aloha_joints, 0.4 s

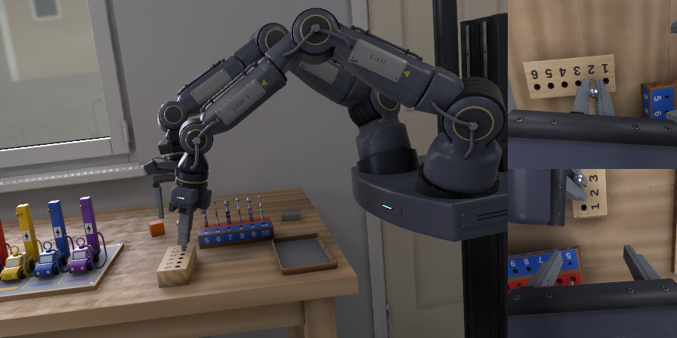R joints -15 59 -16 63 10 57 104, 626 -84 96, 6 26 -97, 98 -22 0, 88. L joints -35 69 -35 66 21 43 162, 635 15 63, 24 -10 -97, -39 -92 0, 8. Torso joints 522. Camera 673 998 381, -20 -96 -19, -97 23 -11
[-0.604, 1.197, -0.615, 1.160, 0.372, 0.745, 2.831, 0.07, -0.268, 1.033, -0.282, 1.093, 0.171, 0.992, 1.814, 0.80, 0.522]

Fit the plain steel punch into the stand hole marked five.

[-0.617, 1.157, -0.629, 1.158, 0.363, 0.787, 2.833, 0.00, -0.268, 1.033, -0.282, 1.093, 0.171, 0.992, 1.814, 0.80, 0.522]
